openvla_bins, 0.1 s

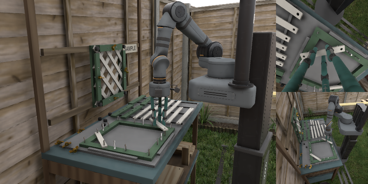R 106 148 1164, 2 97 22, 77 13 -62, 35. Base. Camera 476, -1 -97 -22

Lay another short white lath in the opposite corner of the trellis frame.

128 132 129 128 127 128 0 128 128 128
